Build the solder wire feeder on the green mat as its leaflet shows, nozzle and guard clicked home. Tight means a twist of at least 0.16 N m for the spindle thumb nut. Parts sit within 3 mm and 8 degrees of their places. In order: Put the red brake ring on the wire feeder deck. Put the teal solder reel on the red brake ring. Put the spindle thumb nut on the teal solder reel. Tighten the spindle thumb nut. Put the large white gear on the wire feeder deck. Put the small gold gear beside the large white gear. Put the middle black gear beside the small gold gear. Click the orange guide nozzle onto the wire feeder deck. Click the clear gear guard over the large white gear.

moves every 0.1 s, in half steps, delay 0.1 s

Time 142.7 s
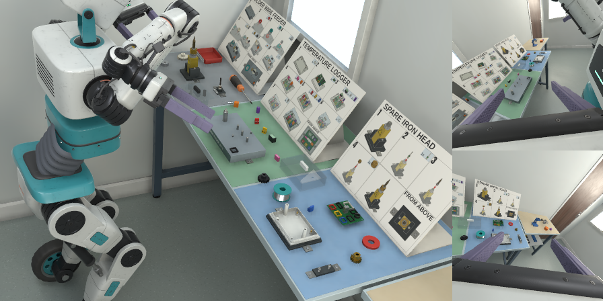C536 R513698543588544481496468405128e487666623 L465721695571547447438505422128e397754764

hold
B500500497
B500500491
B499500482
B499500472
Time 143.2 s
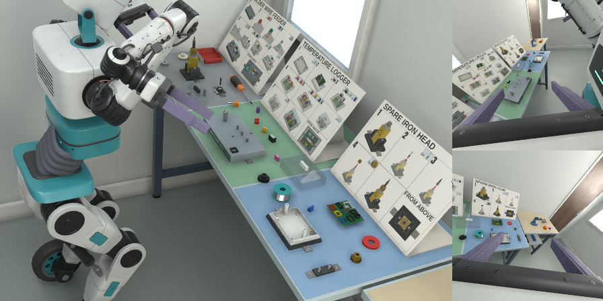C536 R511698540587544479493468405128e487666621 L467721693569547445436505423128e400754764

R498500499 B498500463
L501500498 B498500455
R499500497 B498500448
R499500497 B498500441
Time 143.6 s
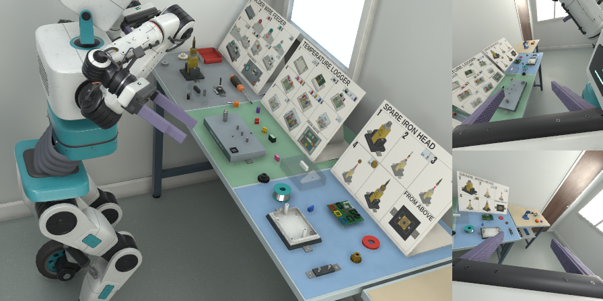C536 R496698526584544467480468407128e483665609 L473721683561547436426505433128e417754763

B497500435
B497500430
R498500499 B497500426
B497501423
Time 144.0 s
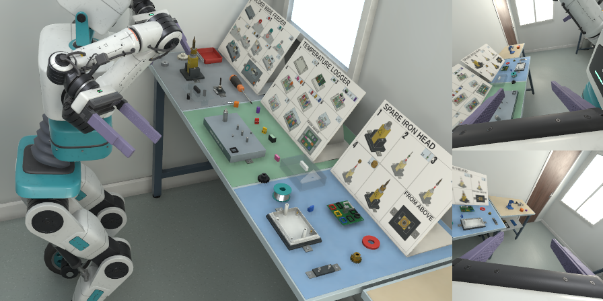C536 R469698508575544450461468413128e474665591 L480721667546547424413505450128e442754756

L501500498 B497501422
B497500421
L500500500 B497500420
B497500421
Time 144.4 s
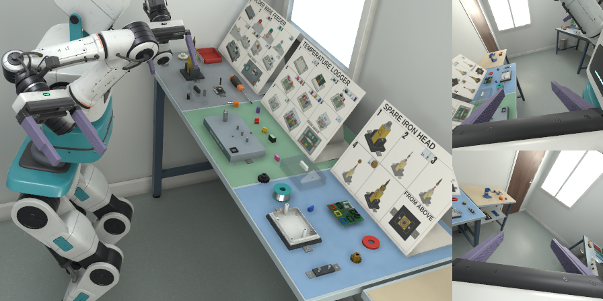C536 R434698495561544434441469425128e459665574 L484721646526547416404505473128e469754742

B497500424
B497500428
B497500433
B497500438
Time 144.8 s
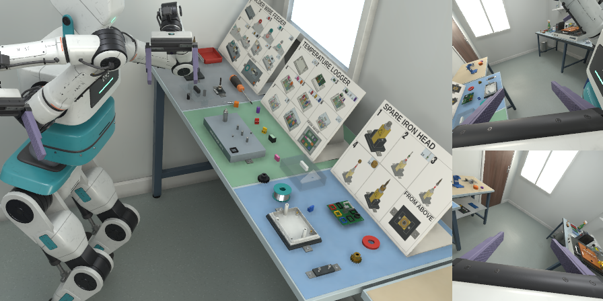C536 R400698491544544422426469440128e443665562 L482721627507547412400505495128e489754724

B498500444
B498501451
R503500499 B499501459
L501500503 B499500467
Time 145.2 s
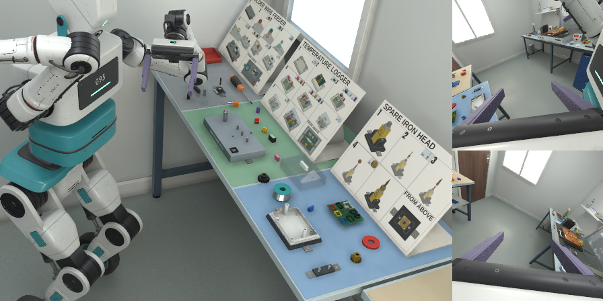C536 R377698492532544416418469453128e430665557 L479721614493547412401505510128e501754709

B499500476
B499500486
R502500501 L501500503 B501500494
B509500499
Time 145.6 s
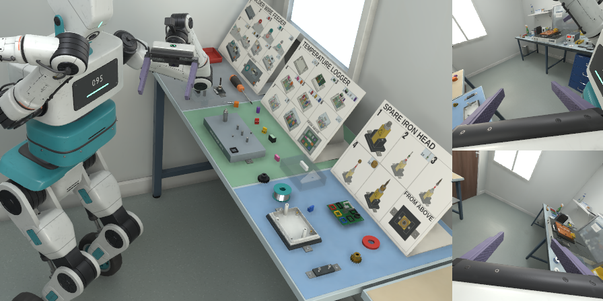C536 R370698494527544414415469457128e426665555 L478721610489547412401505515128e504754704

B522500502
B537500502
B549500502
B554500502
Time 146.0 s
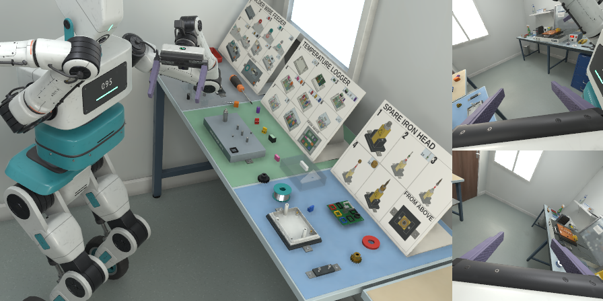C536 R384698487528544414416469456128e440665548 L491721604490547412401505514128e516754698

R503500499 B553500502
B547500502
B536500501
L497498501 B521500501
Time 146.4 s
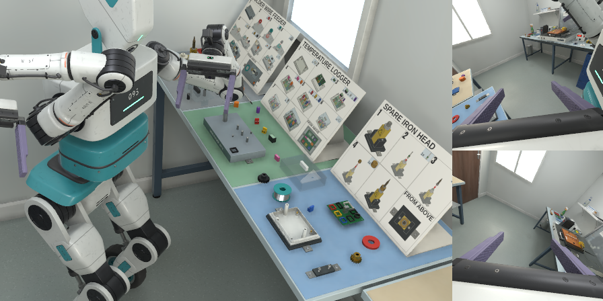C536 R404698476528544415416468456128e459666539 L510721594490547412401504514128e534754688

B506500502
B498500507
B497500516
B499500527
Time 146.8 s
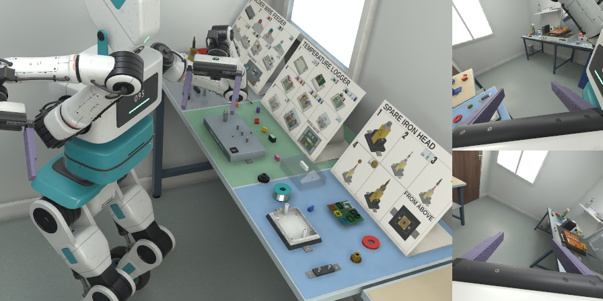C536 R407698475530544415417468454128e462666539 L511721596492547412401505512128e534754690

B500500536
R503500499 L501500503 B500500544
B499500552
R502500501 B498500560
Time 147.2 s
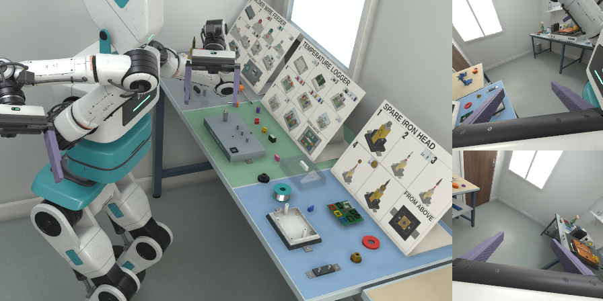C536 R427698474541544420424468443128e472666544 L513721607504547412400505498128e523754704

B498500566
B498499570
R502500501 B498499574
B498500577
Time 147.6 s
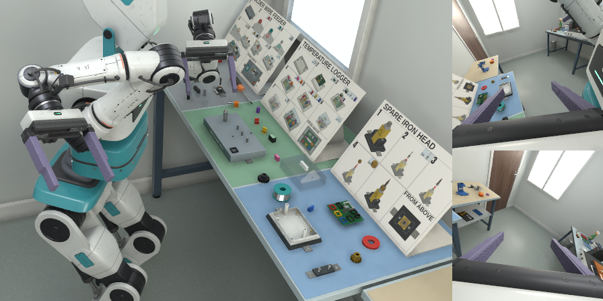C536 R457698477557544431438468428128e486666556 L513721626522547414403505477128e502754722

B498500579
B498500579
B498500578
L500500500 B498500575
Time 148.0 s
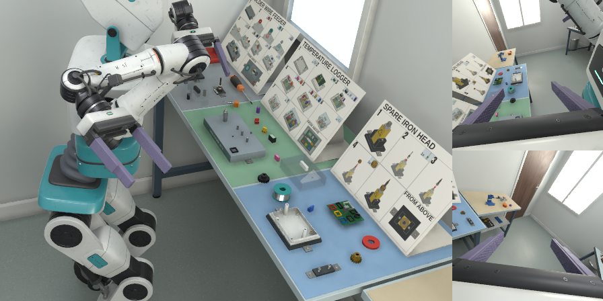C536 R490698489572544447457468416128e499666572 L508721646543547422411505454128e474754737

B498500572
B498500568
B498500562
B498500555
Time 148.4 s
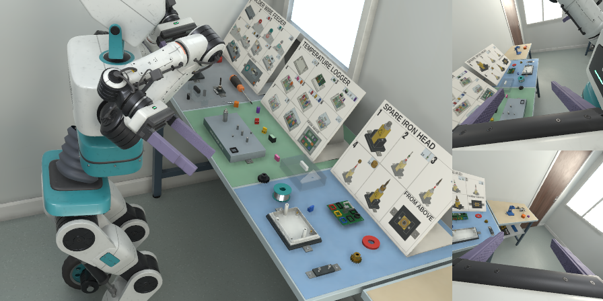C536 R515698505582544463475468408128e507666588 L499721663558547433423505437128e447754745

R498500499 B498500548
L501500498 B499500540
B499500531
R501500498 B500500522
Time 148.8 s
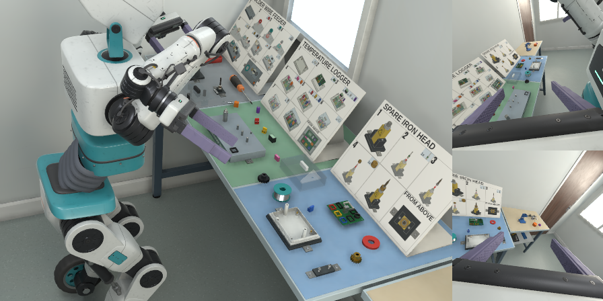C536 R528698517586544474487468406128e509666598 L493721672566547441432505427128e431754746

R499500497 B500500512
L501500498
R498500499
hold
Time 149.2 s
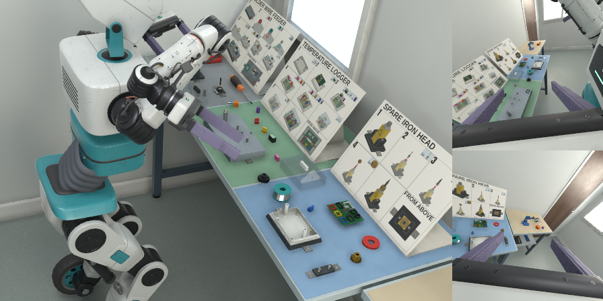C536 R530698519587544476489468406128e509666600 L492721673567547442433505426128e428754746

R500500500
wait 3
R498502499
R497506498502502504500
R494514494504504509500
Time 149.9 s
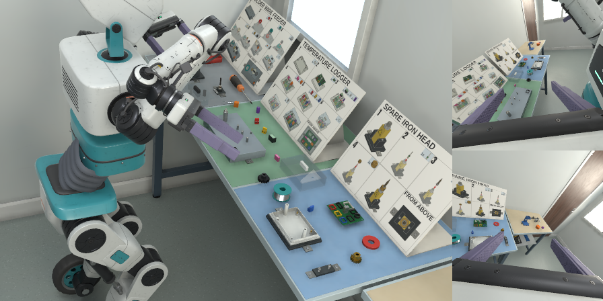C536 R530698518586545475489469406128e510666599 L492721673567547442433505426128e428754746

R490520490505506515500e523514488
R485528486508510518500e532520481
R480534483510512522500e534522481
R472540481512516528500e537528475
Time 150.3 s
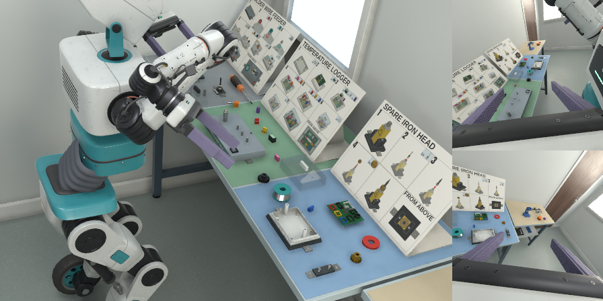C536 R526704516577557473487473405128e516669596 L492721673567547442433505426128e428754746

R462542478514520531500e544534472
R453542477514526536500e547542467
R441540477516530540500e549546464
R430536478517536542500e549552455
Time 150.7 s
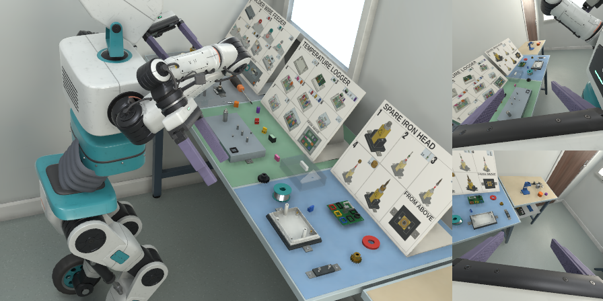C536 R516713511553579468475479406128e526678589 L492721673567547442433505426128e428754746

R419530481515544546500e550562450
R410520484513550549500e547570447
R402504494510556550500e541574438
R397488502508564551500e536578431
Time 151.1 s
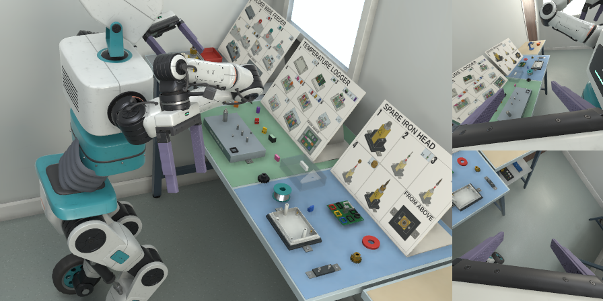C536 R496717508508593465449474418128e536693577 L492721673567547442433505426128e428754746

R395470513504572553500e529582427
R401452528497578556500e518586418
R411432545490582557500e506582413
R429418563481588556500e495580409
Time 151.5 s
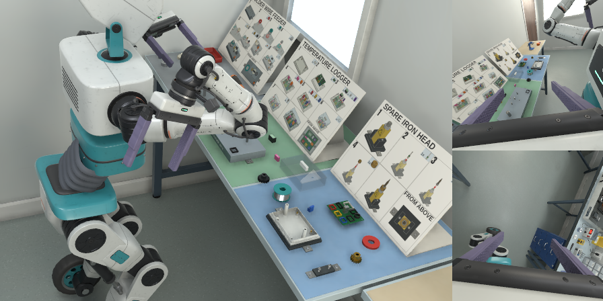C536 R474707514452584476427446458128e540711559 L492721673567547442433505426128e428754746

R452408579472594556500e484576405
R479404592465598556500e470566400
R509408607457600558500e459552400
R541418624450604559500e449538401
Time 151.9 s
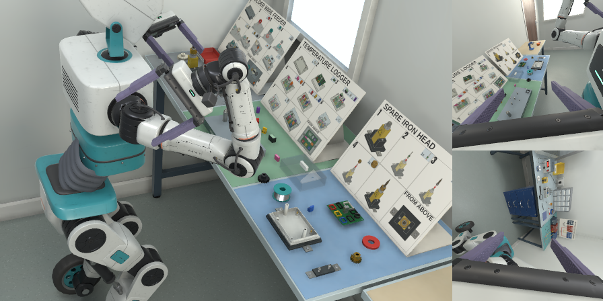C536 R470686534415552509452416527128e534725538 L492721673567547442433505426128e428754746

R572438634448606553500e443520407
R590466631453604542500
R603492618460600530500
R612508598464596523500
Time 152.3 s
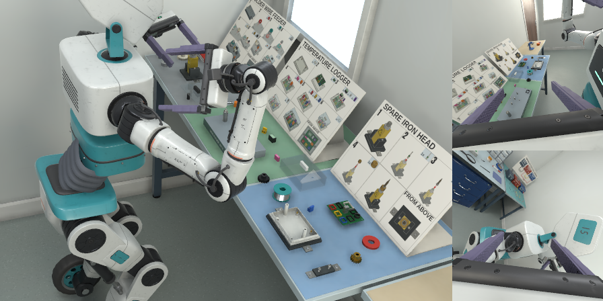C536 R489678562427536559521430569128e522727520 L492721673567547442433505426128e428754746

R625520575466592519500
R636530556465592521500e460480461
R643540541462596526500e464480467
R647550530461600535500e463482469
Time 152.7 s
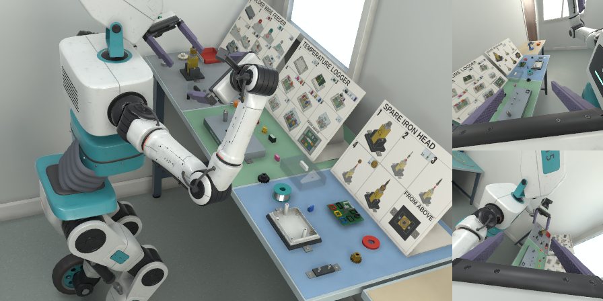C536 R518685576472549583576459550128e513723511 L492721673567547442433505426128e428754746

R650562520463604543500e462484473
R650574509468604546500e465486477
R642580495474602540500
R629580478481598533500e468486479
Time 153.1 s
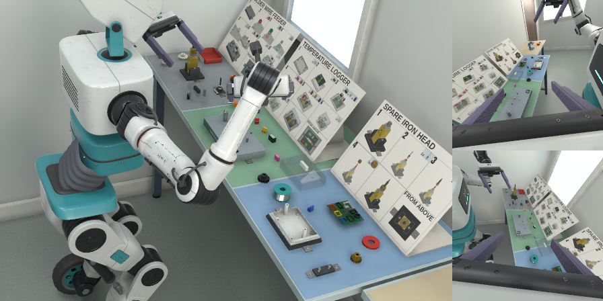C536 R550702577514567572599496484128e507720507 L492721673567547442433505426128e428754746

R617578462485594526500e464486479
R606574446487588518500e470486480
R592566438490582510500e469486482
R579558432494574503500e471490483
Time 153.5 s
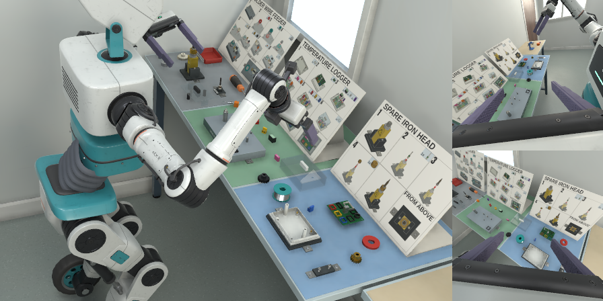C536 R574719565543579544566506425128e500717503 L492721673567547442433505426128e428754746

R567552433495566497500e474494485
R555544433496560495500e475496488
R546538437497552494500e477494489
R537534440496544491500e482498492
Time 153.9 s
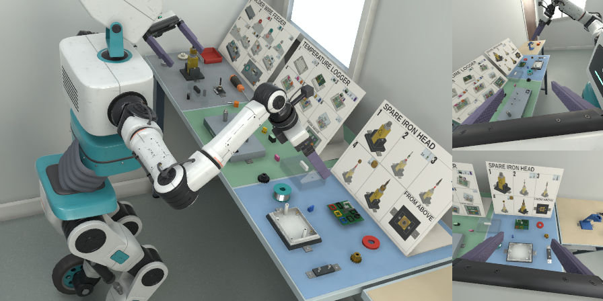C536 R587730549559579517525502403128e494716500 L492721673567547442433505426128e428754746

R531526446497538489500
R523522453499532490500
R517520459501526491500
R514516464501522491500e489502496
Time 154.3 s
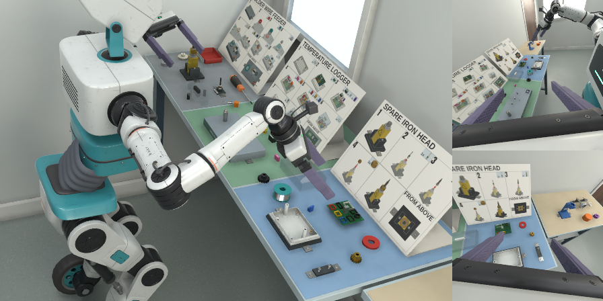C536 R592735538567574500500500400128e490714499 L492721673567547442433505426128e428754746

R510512471500518493500e490502497
R509508480499512495500e494498499
R505506487498508496500e497502498
R502504492499506497500e497502498
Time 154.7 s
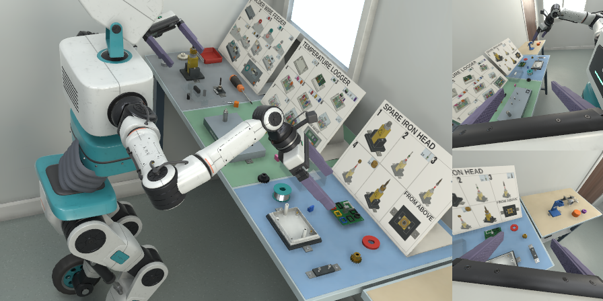C536 R594737533570571492489500401128e489715498 L492721673567547442433505426128e428754746

hold
hold
hold
R513510505500500500460 L507504516499494502460
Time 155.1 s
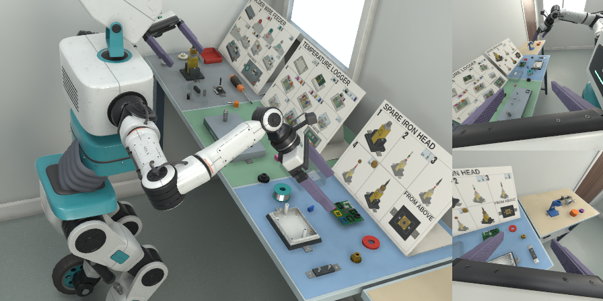C536 R594737533570571491488500401128e488715498 L492721673567547442433505426128e428754746

R529522510501500503460 L517510535500488504460
R547540518501500503460 L529518561499478509460
R563552523501500503460 L538524582499468513500
R572560528500500504474 L540530598498460515460
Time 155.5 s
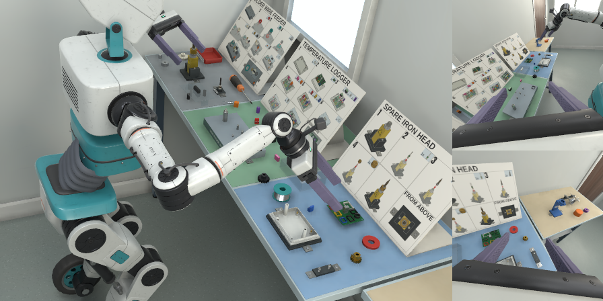C536 R604745536569572492488500401080e498718502 L498724685572551453445500416092e422754748

R577564531500500504500 L537532607499454518460
R578566529500500504500 L528536611497446521500e475482511
R578566529501500505500 L519540611499442522500
R576564528501500505500 L506546610499442522500
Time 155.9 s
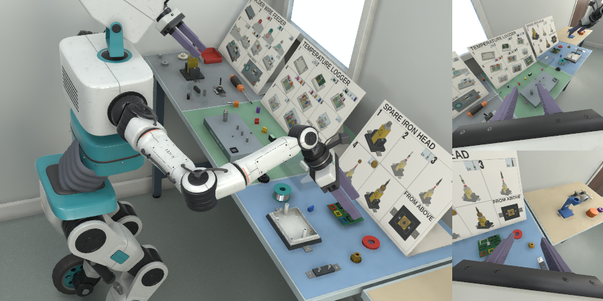C536 R621760543565576492488500401072e513725512 L504733709576562481482493402052e416750750

R572564528500500504500 L492548609499442522500
R560558524501500503500 L476550604498442524500e462470513
R549556519 L462552598498440524500e452460516
R539558513 L443552590498438524500e445452514
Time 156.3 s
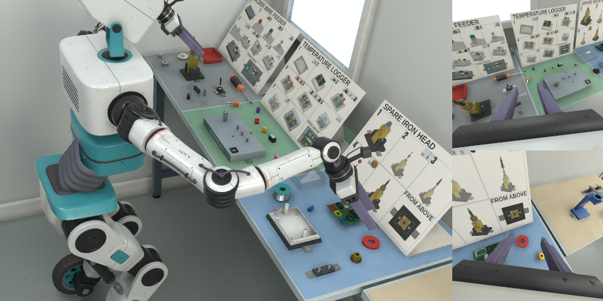C536 R634773548562578493488501401072e524732523 L500744732565575512528491404052e407743753

R531560511498500499500 L430554580498440524500e448452509
R520550505 L426550568500448521500e447460504
R508536502 L428544556499456518500e454472499
R500520500 L443532539499468513500
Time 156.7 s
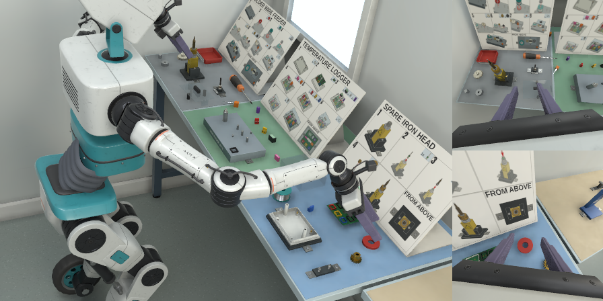C536 R639784550562578492488500401072e527736528 L484755748543584533564497423052e396735754

R500510500 L461522524499480509500
L482512511499490506500
R500502500
L500500500
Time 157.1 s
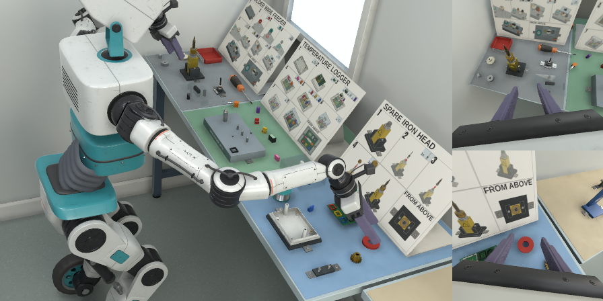C536 R639786550563578492488500401072e526736528 L479758751536586536571500430052e394734754

hold
R500500500
R503510499
R504522500500500500495
